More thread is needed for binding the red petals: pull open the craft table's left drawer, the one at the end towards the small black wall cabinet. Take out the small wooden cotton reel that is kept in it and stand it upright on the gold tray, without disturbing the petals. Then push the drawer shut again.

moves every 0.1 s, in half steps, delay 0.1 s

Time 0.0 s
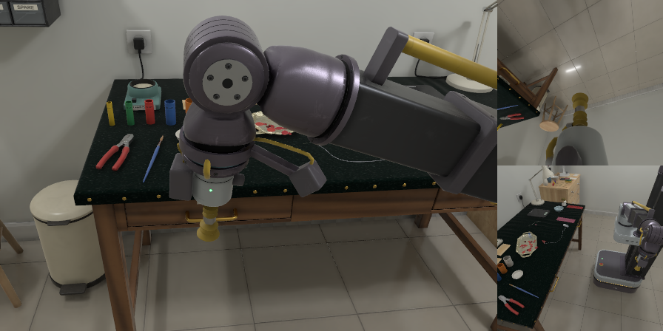C532 R489579336492600504494504400040e516538337

hold
R499502504501502503500
R497508509502504505500
R494518521503510510500
R491530535504516517500
R486542548507520522500
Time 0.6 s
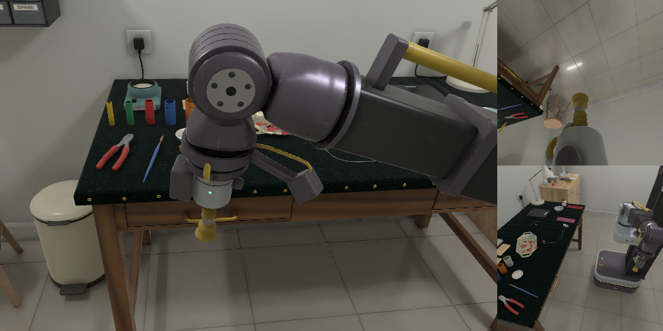C532 R487582340486599507487505401040e518542340

R484550556509524527500
R482552560510528529500
R481552561510528529500
R481554563510528529500
R481554561510528529500
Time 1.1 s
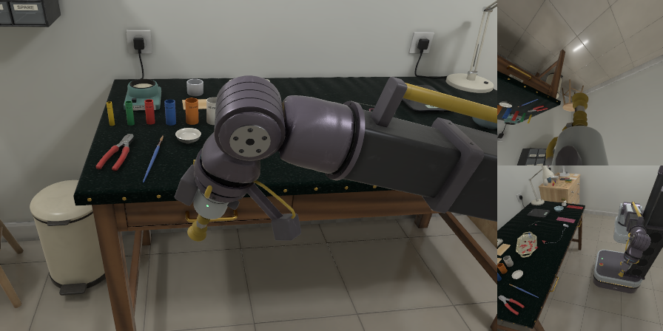C532 R483595355466592520464507407040e524556347

R482554560510528531500
R481554561510528531500
R481554561510528529500
R481552561510528529500
R480552561510528529500
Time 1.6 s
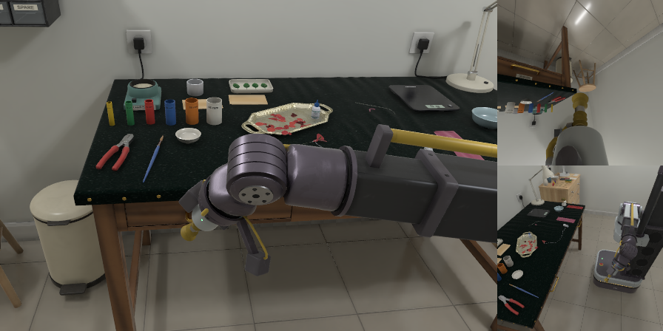C532 R478609370450578538441502419040e527573353

R481554561510528529500
R481554561510528529500
R481554561510528529500
R481554561510528529500
R481554561510528529500
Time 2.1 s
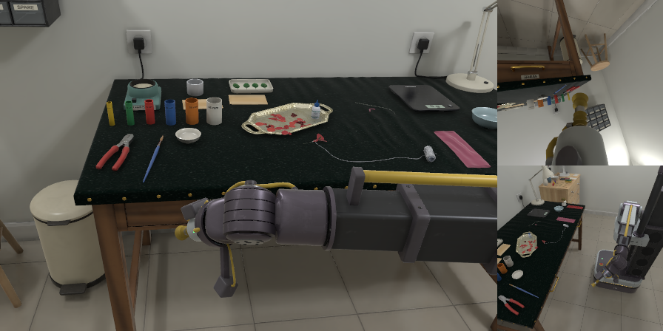C532 R473622386444560557424490435040e525592358

R481552561510528531500
R480552559510528531500
R480554559510528529500
R481556561510528529500
R481554563510528529500
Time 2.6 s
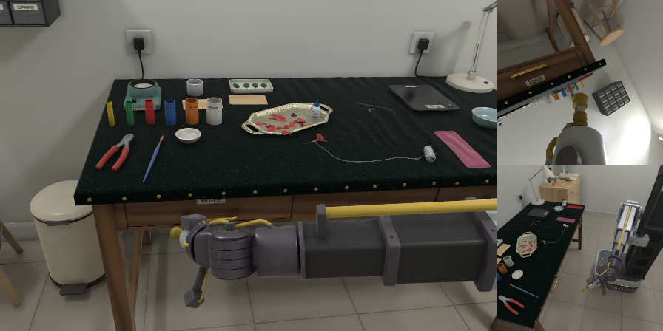C532 R468636401447540574415474453040e518612364

R481552561510528529500
R481554561510528531500
R481554561510528531500
R481554561509528529500
R481554561510528529500
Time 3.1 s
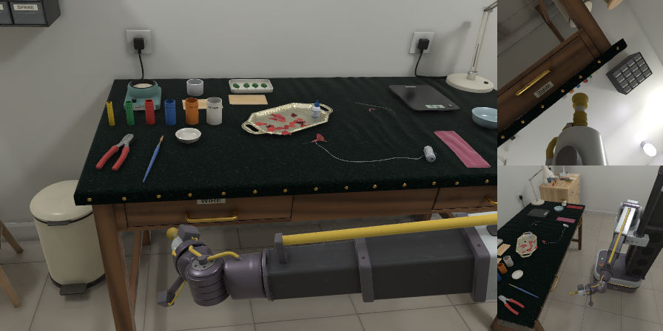C532 R463649416458521588416455471040e507633371

R481552561510528529500
R481552561510528531500
R480552561508528531500
R481552561509528529500
R484544567508524524500
